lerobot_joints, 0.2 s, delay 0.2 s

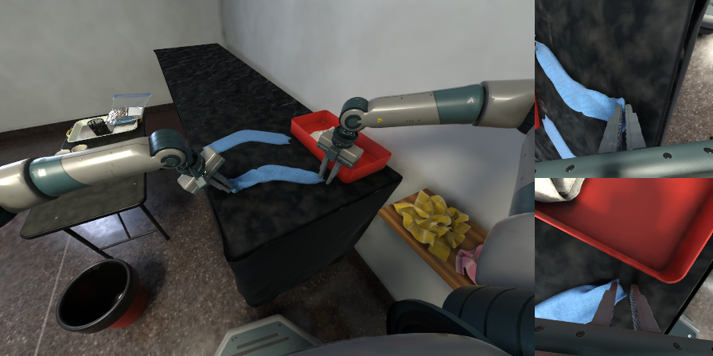R joints 110 59 -122 115 -90 67 -67, 555 -348 19, 9 5 -99, -86 -50 -10, 26. L joints 81 32 -87 115 71 -65 -66, 588 1 29, 23 -42 -88, -43 77 -48, 7. Torso joints 548. Base. Head -14 46. Camera 133 -21 524, 67 -17 -72, -25 -97 0
{"right_j1.pos": 109.7, "right_j2.pos": 59.2, "right_j3.pos": -121.9, "right_j4.pos": 114.5, "right_j5.pos": -89.6, "right_j6.pos": 67.0, "right_j7.pos": -67.2, "right_grip.pos": 20, "left_j1.pos": 81.0, "left_j2.pos": 31.9, "left_j3.pos": -87.1, "left_j4.pos": 114.5, "left_j5.pos": 70.8, "left_j6.pos": -65.0, "left_j7.pos": -66.1, "left_grip.pos": 6, "t1.pos": 547.6, "forward.pos": 0.0, "left.pos": 0.0, "turn_left.pos": 0.0, "pan.pos": -14.4, "tilt.pos": 45.8}

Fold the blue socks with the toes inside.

{"right_j1.pos": 112.1, "right_j2.pos": 58.0, "right_j3.pos": -120.4, "right_j4.pos": 112.8, "right_j5.pos": -84.4, "right_j6.pos": 72.4, "right_j7.pos": -78.7, "right_grip.pos": 22, "left_j1.pos": 84.8, "left_j2.pos": 26.3, "left_j3.pos": -89.5, "left_j4.pos": 108.9, "left_j5.pos": 77.9, "left_j6.pos": -74.1, "left_j7.pos": -66.7, "left_grip.pos": 19, "t1.pos": 547.6, "forward.pos": 0.0, "left.pos": -0.1, "turn_left.pos": 0.0, "pan.pos": -14.3, "tilt.pos": 45.8}
